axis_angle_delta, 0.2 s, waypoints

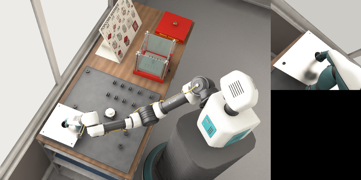R 652 -368 59, 0 0 -100, 70 -71 0, 77, tips 15 0 124, 24 91 125, 7 92 126, -10 42 56, -22 42 51. Base. Camera 700 309 1583, -27 -44 -86, -91 40 8

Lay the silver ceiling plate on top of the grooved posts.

position: -0.4 -0.4 1.6; rotation: -0.16 -0.07 0.99 0.8; gripper: 6.2; thumb: 0.2 2.9 -0.1; index: -0.1 -1.6 0.0; middle: 0.0 -1.3 -0.1; ring: 0.1 -0.1 0.0; little: 0.1 -0.1 0.0
base: 0.0 0.0 0.0
